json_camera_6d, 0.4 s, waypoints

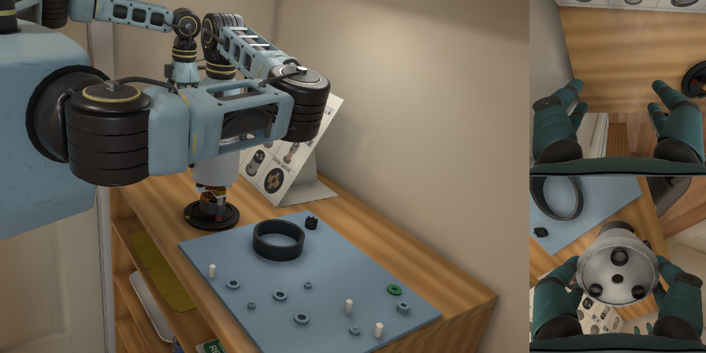R -102 -81 1016, -10 90 43, -99 -7 -10, 92, tips 19 -54 131, 19 54 132, -19 55 132, -19 -54 132. L -213 -169 1245, -10 90 43, 52 42 -75, 91, tips 18 53 131, 19 -54 131, -19 -53 131, -19 53 131. Base. Camera 577, 10 -89 -44
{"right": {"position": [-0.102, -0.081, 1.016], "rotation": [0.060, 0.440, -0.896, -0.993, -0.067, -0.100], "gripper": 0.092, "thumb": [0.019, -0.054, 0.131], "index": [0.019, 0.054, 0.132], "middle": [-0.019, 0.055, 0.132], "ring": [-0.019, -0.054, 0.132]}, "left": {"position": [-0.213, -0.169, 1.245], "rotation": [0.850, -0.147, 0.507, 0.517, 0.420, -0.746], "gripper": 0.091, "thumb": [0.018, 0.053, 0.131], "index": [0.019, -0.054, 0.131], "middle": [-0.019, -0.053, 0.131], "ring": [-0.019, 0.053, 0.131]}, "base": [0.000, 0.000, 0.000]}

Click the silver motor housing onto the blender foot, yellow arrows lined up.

{"right": {"position": [-0.106, -0.048, 1.031], "rotation": [0.061, 0.440, -0.896, -0.993, -0.067, -0.100], "gripper": 0.077, "thumb": [0.018, -0.019, 0.130], "index": [0.021, 0.001, 0.124], "middle": [-0.017, 0.002, 0.125], "ring": [-0.017, -0.002, 0.125]}, "left": {"position": [-0.213, -0.169, 1.245], "rotation": [0.849, -0.147, 0.507, 0.517, 0.421, -0.745], "gripper": 0.091, "thumb": [0.018, 0.053, 0.131], "index": [0.019, -0.054, 0.131], "middle": [-0.019, -0.053, 0.132], "ring": [-0.019, 0.053, 0.132]}, "base": [0.000, 0.000, 0.000]}
